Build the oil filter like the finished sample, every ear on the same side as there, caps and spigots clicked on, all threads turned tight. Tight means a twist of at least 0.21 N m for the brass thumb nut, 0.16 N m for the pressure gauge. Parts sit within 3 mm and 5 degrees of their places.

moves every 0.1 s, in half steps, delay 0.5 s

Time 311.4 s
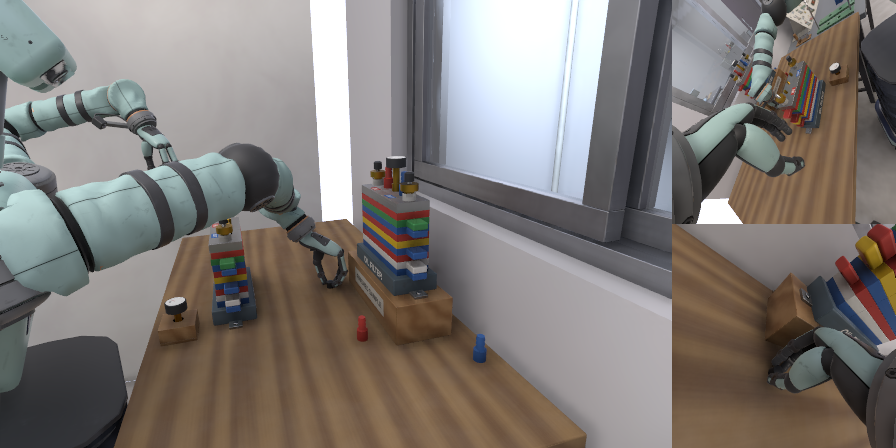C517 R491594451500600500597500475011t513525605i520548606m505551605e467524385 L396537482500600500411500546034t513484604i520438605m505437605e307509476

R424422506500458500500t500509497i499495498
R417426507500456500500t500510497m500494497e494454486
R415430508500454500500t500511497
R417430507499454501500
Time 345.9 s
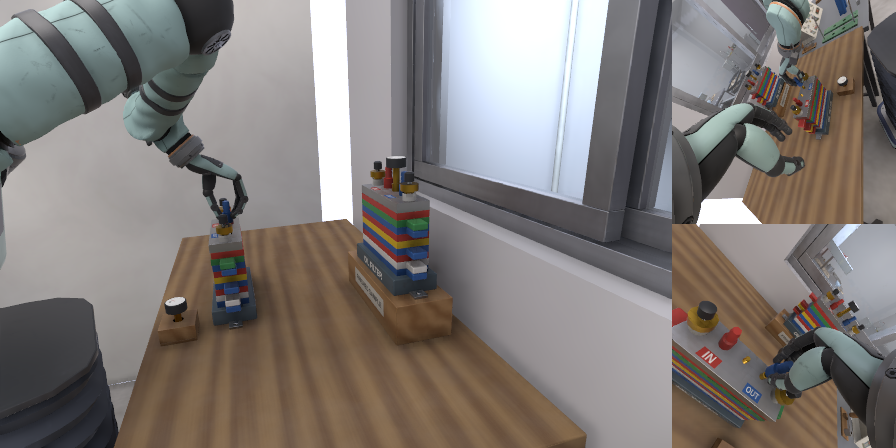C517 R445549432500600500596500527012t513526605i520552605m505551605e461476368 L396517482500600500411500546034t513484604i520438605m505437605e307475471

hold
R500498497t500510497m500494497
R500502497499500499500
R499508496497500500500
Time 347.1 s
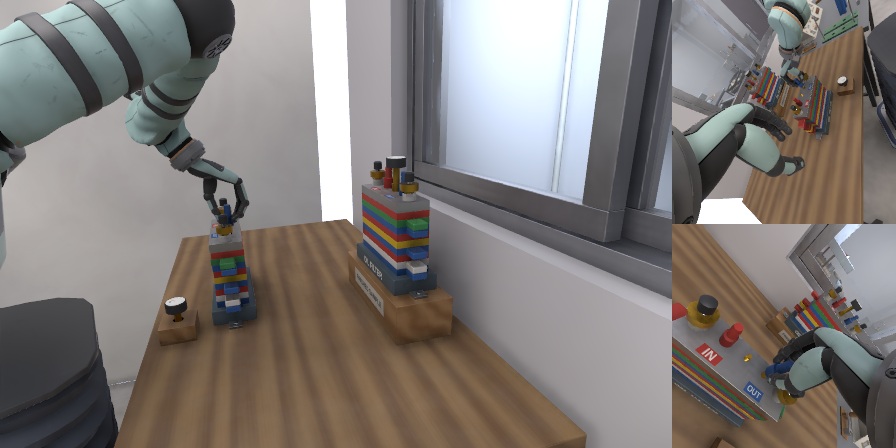C517 R445551432499600498596501527012t513527604i520552605m505551605e461477369 L396517482500600500411500546034t513484604i520438605m505437605e307475471

R500506497
R500506497
R500504497
hold
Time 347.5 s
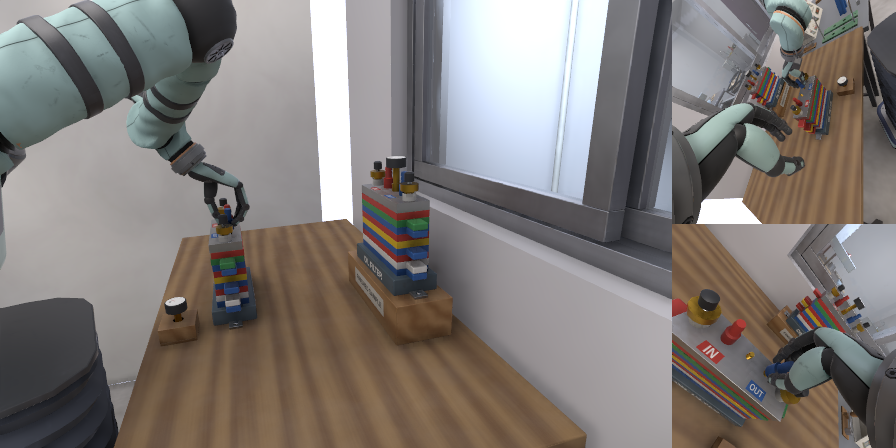C517 R445553432499600498596502527012t513527605i520552605m505551605e462478369 L396517482500600500411500546034t513484604i520438605m505437605e307475471

R501502496
hold
Rt500510497
Rt500505499i499498499m500497499
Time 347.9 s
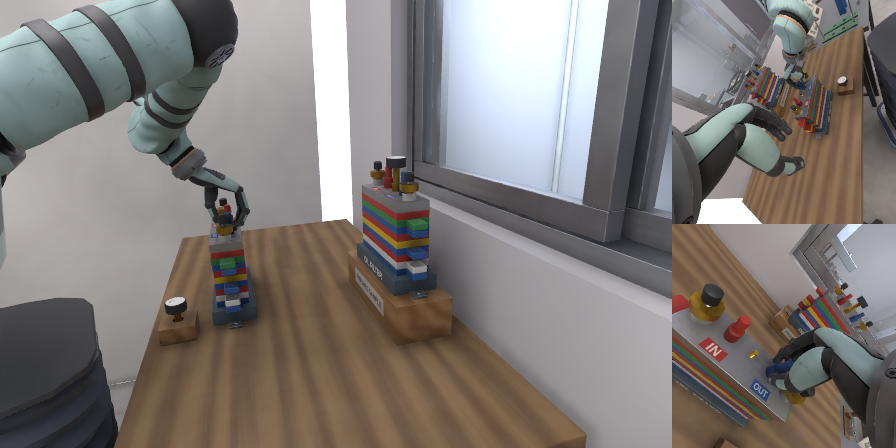C517 R445555432499600498596501527011t513527605i520551605m505550605e462479370 L396517482500600500411500546034t513484604i520438605m505437605e307475471

R501504496t500499500i500501500m500501500
hold
R499500496t500499500i500502500m500502500
Rt500498500i500503500m500503500
R499494496t500497500i500504500m500504500
R500484497t500493499i500508500m500509500
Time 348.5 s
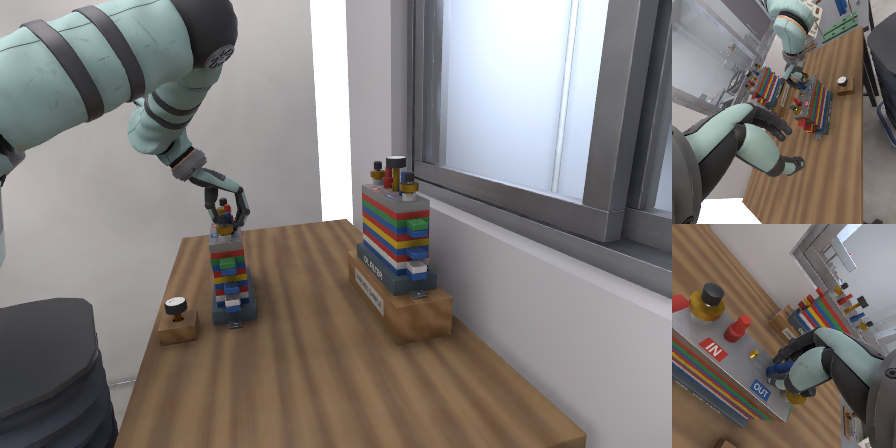C517 R445555432499600498596501527013t513525605i520552605m505550605e462479370 L396517482500600500411500546034t513484604i520438605m505437605e307475471

R500470497
R499460499t500496500
R497456497
R506460497
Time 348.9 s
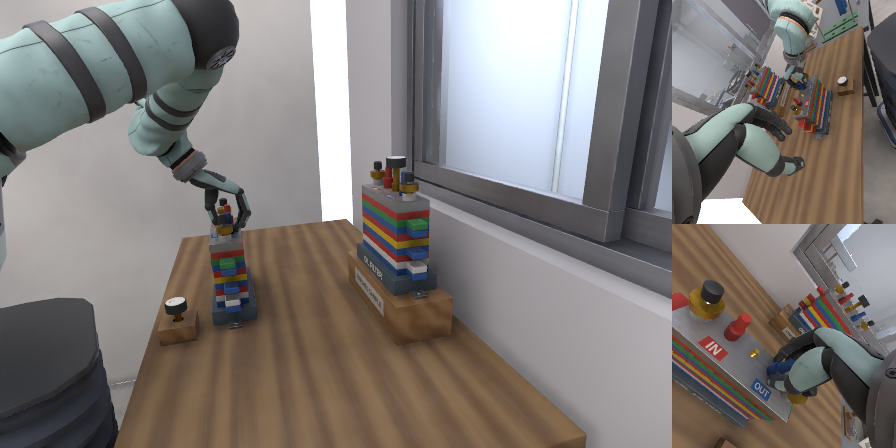C517 R445555432499600498596501527018t513523605i520555605m505554605e462479370 L396517482500600500411500546034t513484604i520438605m505437605e307475471

R520470500501500499500
R527486501m501501501
R527500501504500499500
R521506501
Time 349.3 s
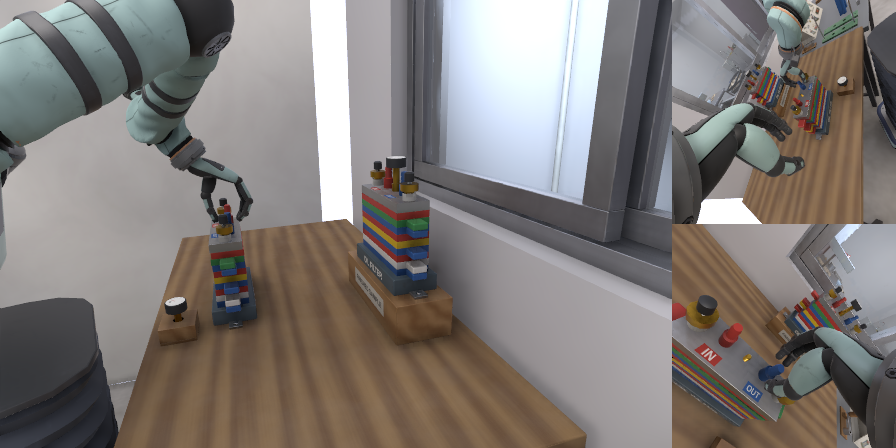C517 R445548432499600498596501527031t513517604i520561605m505561605e461475368 L396517482500600500411500546034t513484604i520438605m505437605e307475471

R510508499
R500508497
R499508496
R500512497
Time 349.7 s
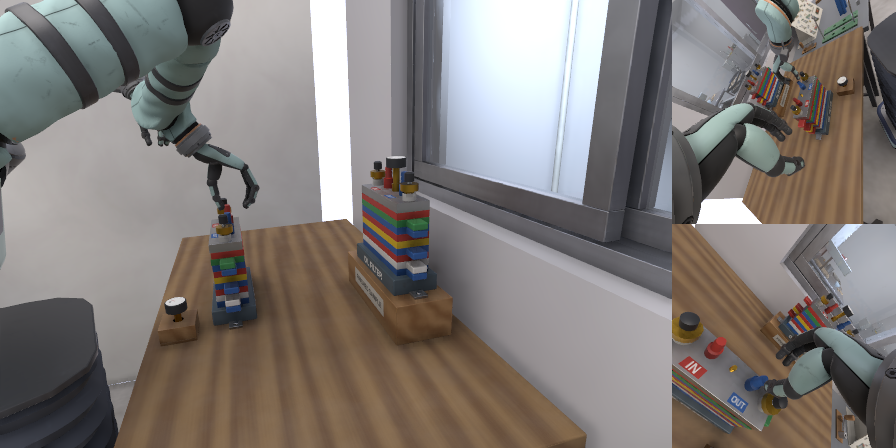C517 R450545433500600500596500527032t513517605i520562605m505562605e463474365 L396517482500600500411500546034t513484604i520438605m505437605e307475471

R503516497
R504518499t500498500
R504522499
R501524499t500497501
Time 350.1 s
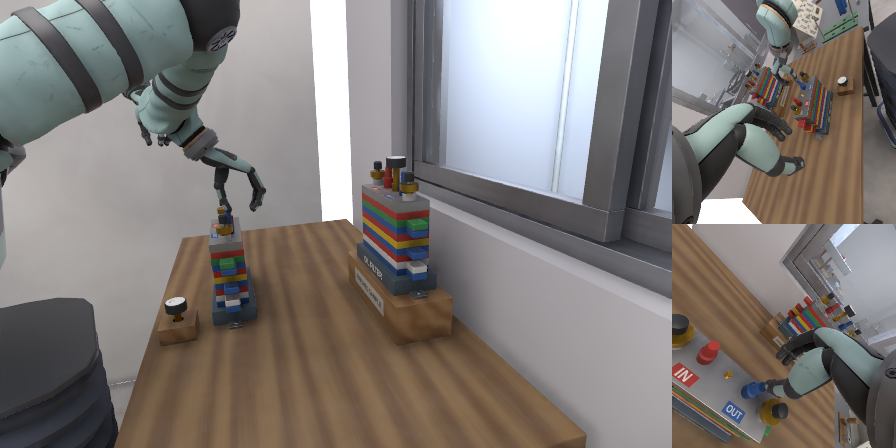C517 R451546433500600500596500527031t513518604i520562605m506562606e464475365 L395517482500600500411500546034t513484604i520438605m505437605e307475471

hold
hold
R503502494 L510508482500506500500t500503500i500496500m500497500
R506480486499498496500e503490489 L517522460500512500500t500507500i500493500m500493500
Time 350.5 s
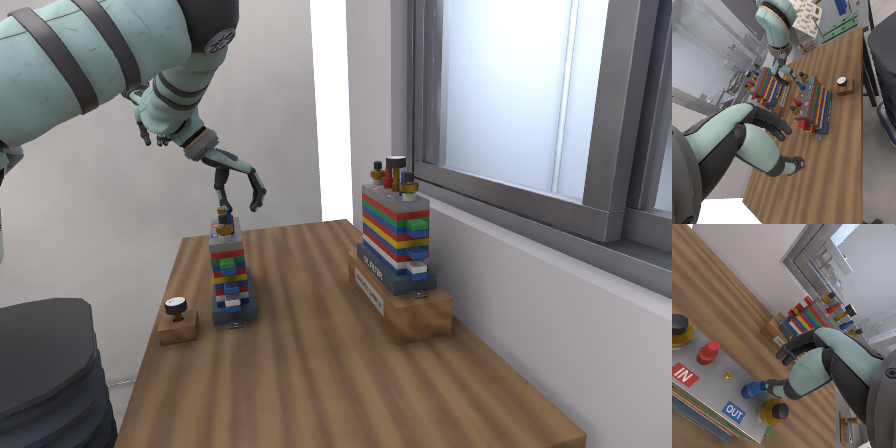C517 R452547433499600501596501527030t512519603i520562605m506562606e465476365 L395517482500600500411500546034t513484604i520438605m505437605e308475471

R517454463499496496500 L525534438500518500500
R527436434500494497500t500501500 L530544417500524500500
R534442412501492499500 L531550404500528500500
R541452405500492500500 L531554404500530500500
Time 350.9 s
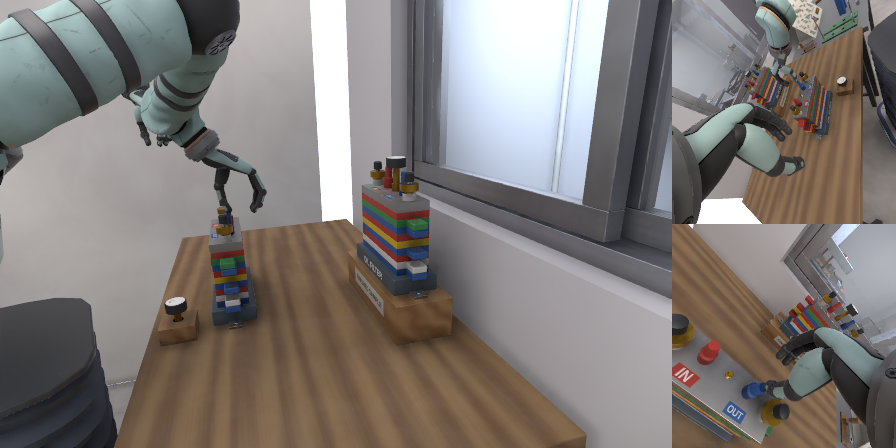C517 R452547433498600500596501527032t513517604i520562605m506562606e465476365 L396519480500600500412500547036t513485604i520437606m505436605e308475472

R544460405499492501500 L535556408500530500500
R544462408497492500500 L538556411499528499500e592604558
R545462407499492499500 L535556408499528499500e600586538
R544460402500490500500 L533554405500530500500e610578526
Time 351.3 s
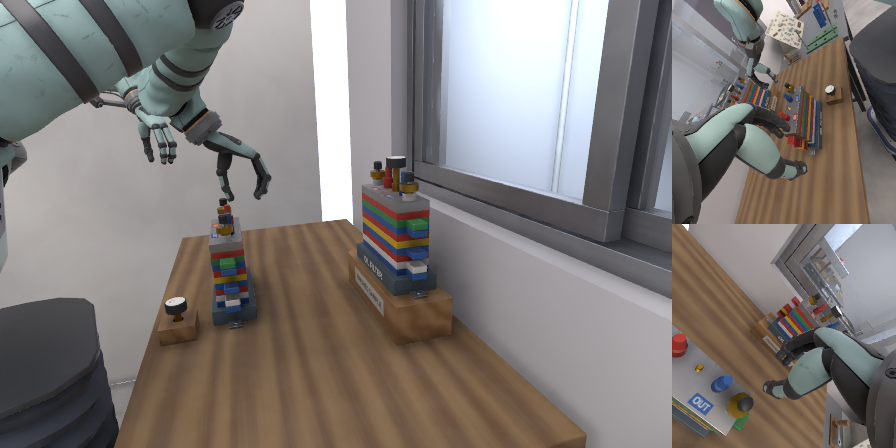C517 R458536421500600501595500531033t513516605i520562605m506562606e470470350 L403529464500600500421500562048t513491604i520431605m505430605e313484481

R541460402499490501500 L534554404500530500500
R538464411497492500500 L535554405500528497500
R531472432497494500500 L535554408500528497500
R520480455 L534556410500528500500
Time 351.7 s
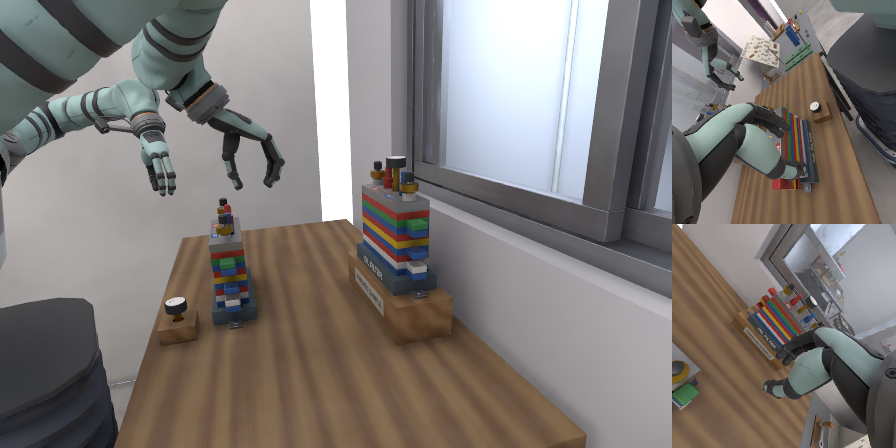C517 R468528401500600501593499537033t513516605i520562605m506562606e475468324 L411542445500600500437500577048t513491604i520431605m505430605e333508494

R510488476500498500500 L531558415500528500500
L527558425499524499500
L518552448499516499500
L509542475499508499500
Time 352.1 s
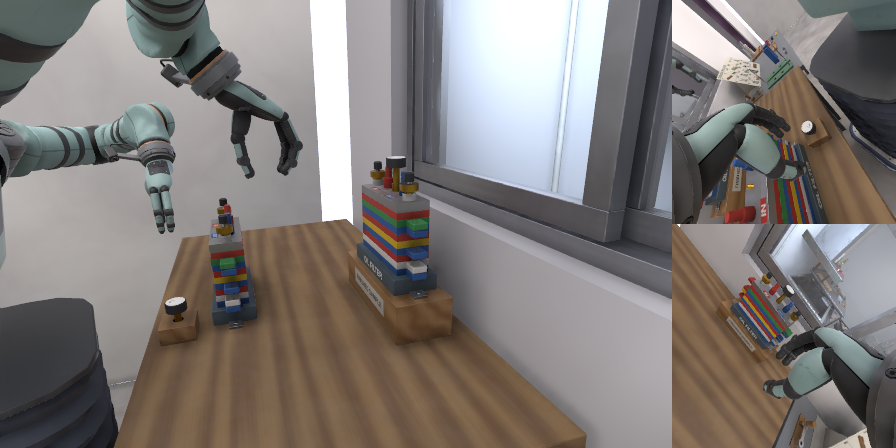C517 R476521383500600500590500543033t513516605i520562605m506562606e474472300 L419554424500600500455500590048t513491604i520431605m505430605e358522495

L501524493
L499506499
hold
hold
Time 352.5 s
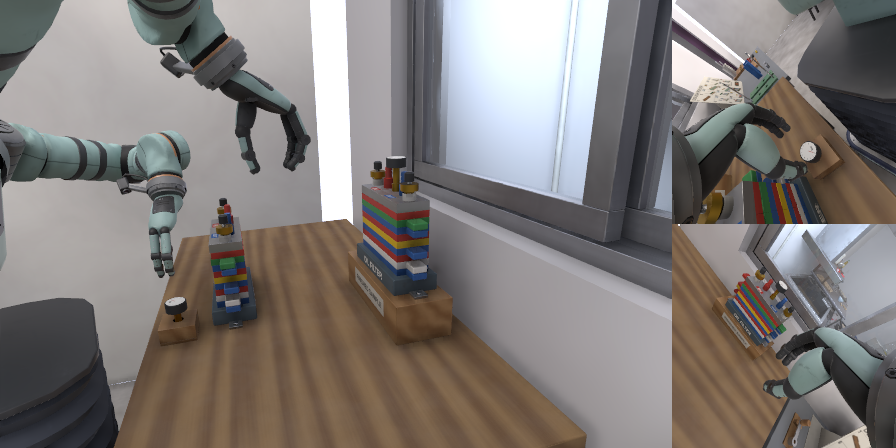C517 R478520380500600500590500544033t513516605i520562605m506562606e473473296 L425567408499600500472499596048t513491604i520431605m505430605e377533488

hold
hold
hold
R496498501 L497498503
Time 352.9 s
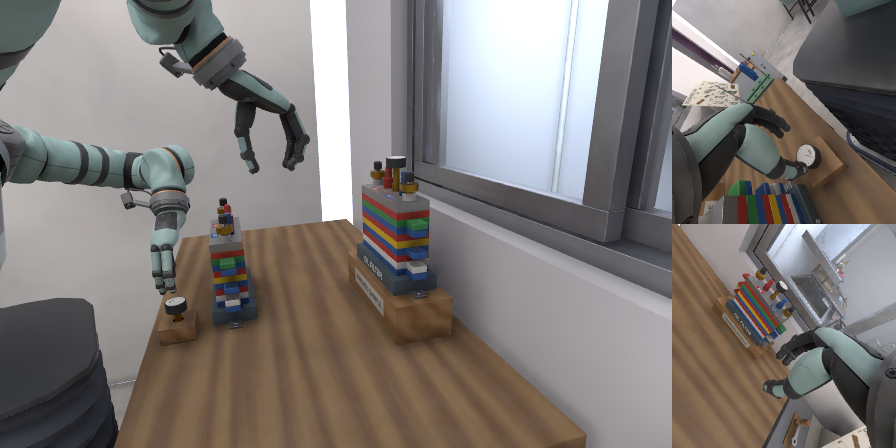C517 R478520380500600500590500544033t513516605i520562605m506562606e473473296 L425570407500600500473500596048t513491604i520431605m505430605e377535487

hold
R497496503
L497498500
hold
L497500500
L497514500
L499528499
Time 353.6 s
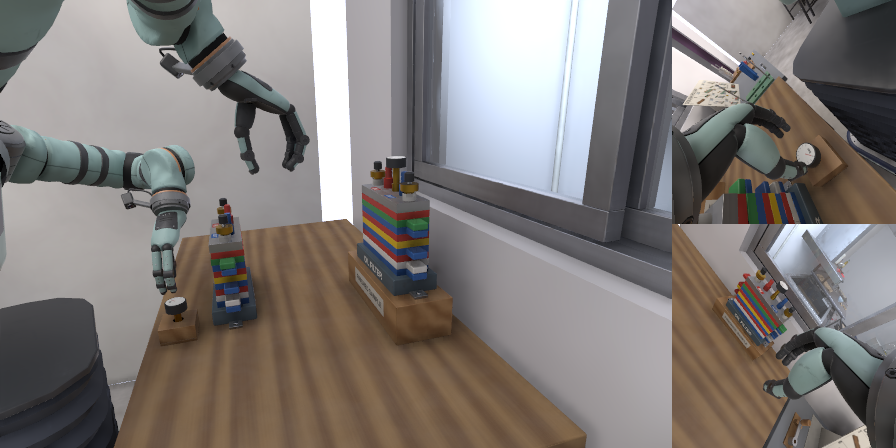C517 R478520380500600500590500544033t513516605i520562605m506562606e473473296 L425571407500600500473500596048t513491604i520431605m505430605e377535487

L499532499
L497532500
L497528500
L499524499
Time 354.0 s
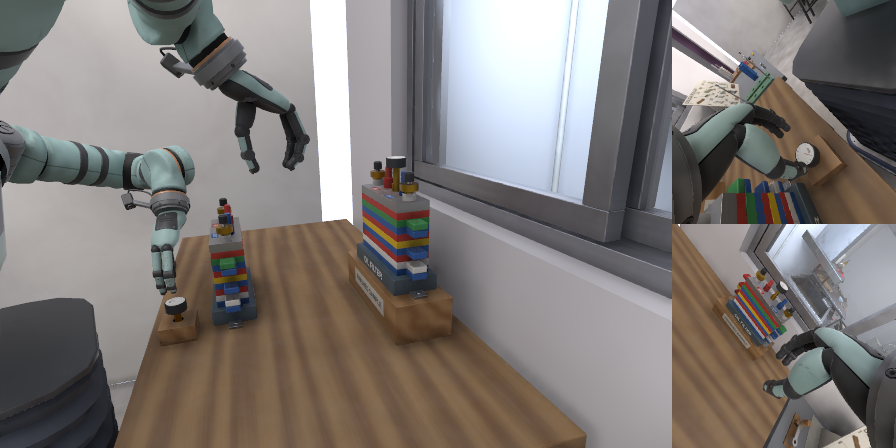C517 R478519381500600500590500544033t513516605i520562605m506562606e473473296 L425572407500600500473500596048t513491604i520431605m505430605e376536487

L499514499
hold
hold
hold
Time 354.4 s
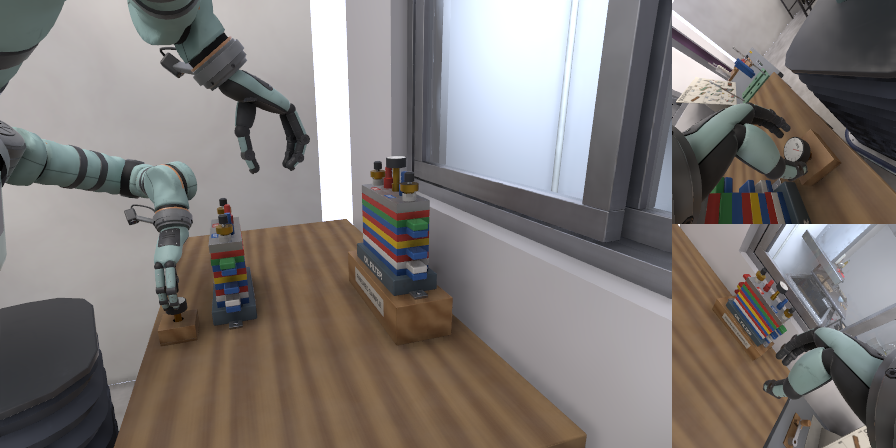C517 R478519381500600500590500544033t513516605i520562605m506562606e473473296 L425580408500600500473500596048t513491604i520431605m505430605e375540486

hold
Lt500494500i500505500m500505500
L497500500
Li500505500m500505500
L499498499t500496500i500506500m500505500
Lt500496500i500506500m500505500
Li500506500m500505500
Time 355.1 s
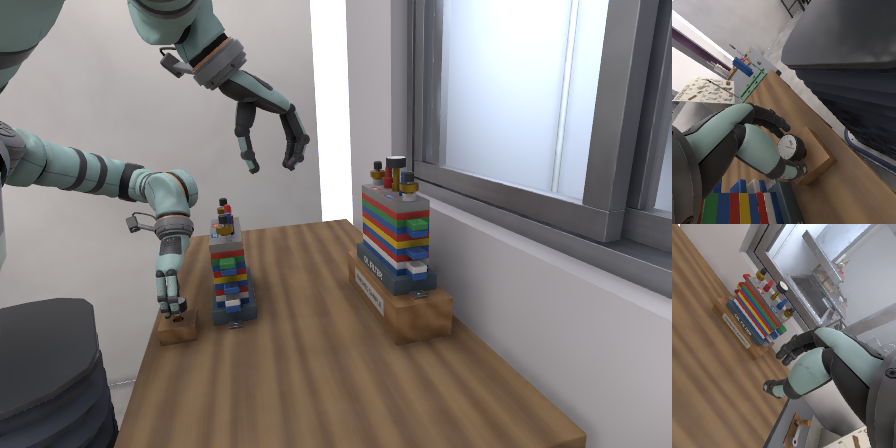C517 R478519381500600500590500544033t513516605i520562605m506562606e473473296 L425582407500600500473500596048t513491604i520431605m505430605e374541486

Lt500496500i500506500m500506500
Lt500501500i500502500m500501500
L497494500t500493499i499503499m500503499
L497488500t501486497i499505498m500505497
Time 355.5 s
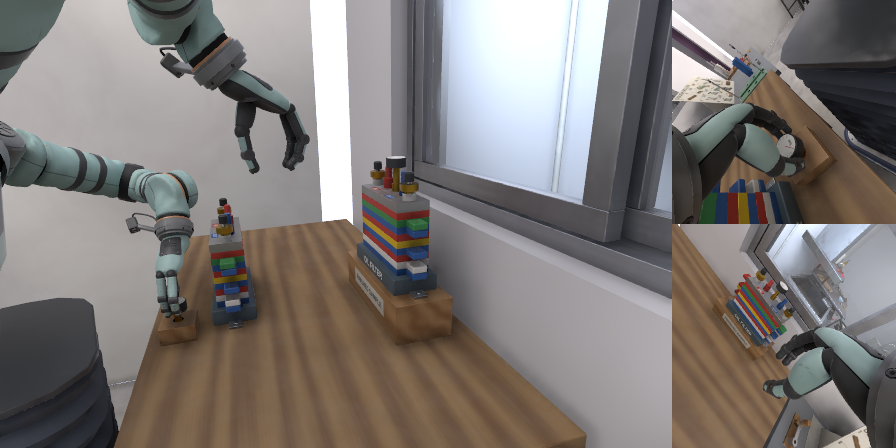C517 R478519381500600500590500544033t513516605i520562605m506562606e473473296 L425582407500600500473500596034t513485604i520438606m505437606e374541486

L499474499t501481496i499508498m500508497
L500456500
L499426501t501482496i499509498m500509497e516456510
L500402506500498500500
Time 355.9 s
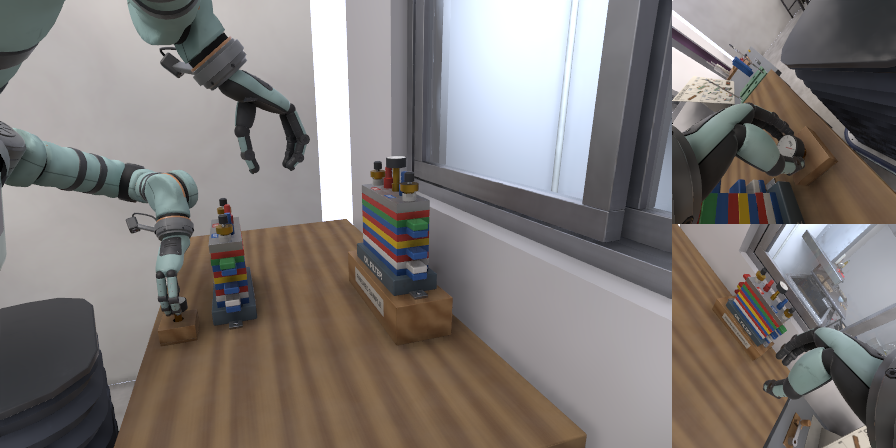C517 R478519381500600500590500544033t513516605i520562605m506562606e473473296 L425582407500600500473500596031t513485605i521442606m505440606e374541486

L508394517500492500500
L516396530500486500500
L523402545500480500500
L528408557500474500500
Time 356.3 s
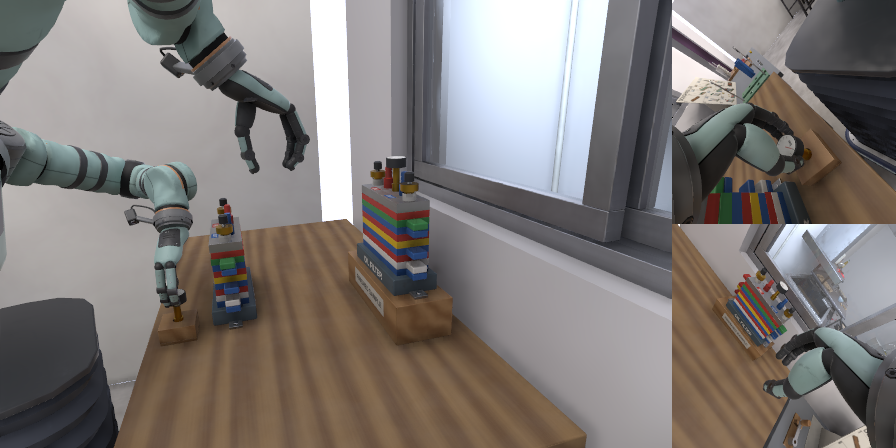C517 R478520381500600500590500544033t513516605i520562605m506562606e473473296 L425575408500600500473500596028t513482604i521443605m505440605e376535487

L530412561500472500500
L531414562500472500500
L535420566500470500500
L538436572500466500500
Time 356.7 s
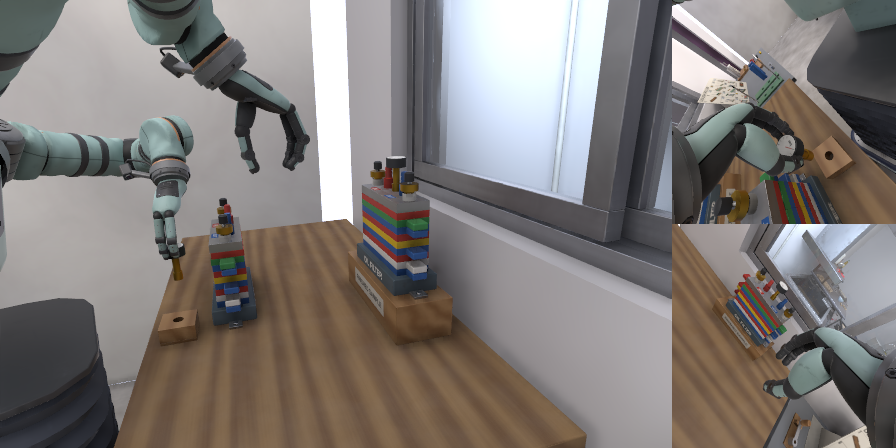C517 R478519381500600500590500544033t513516605i520562605m506562606e473473296 L428552413500600500465500594028t513482604i521443605m505440605e376522490

L534486568500468500500
L528534557501474499500
L516552533503484500500
L504546510
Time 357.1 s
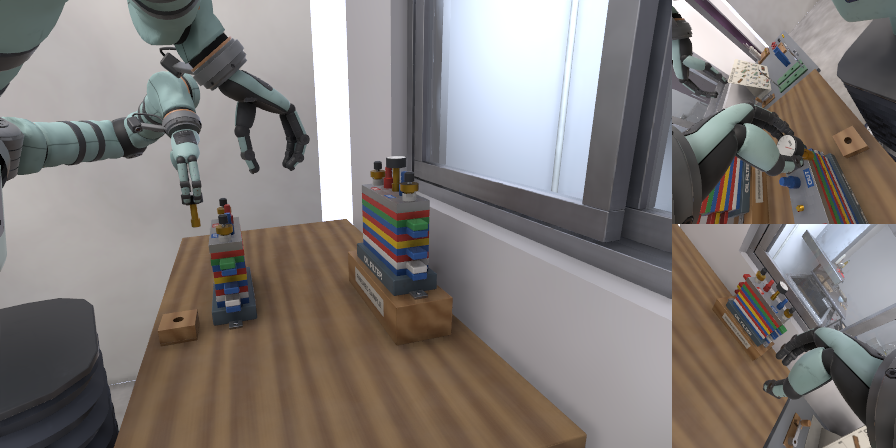C517 R478519381500600500590500544033t513516605i520562605m506562606e473473296 L435533426500600500446500584028t513482604i521443605m505440605e372512492

L499524499
L497506497
hold
R497498497
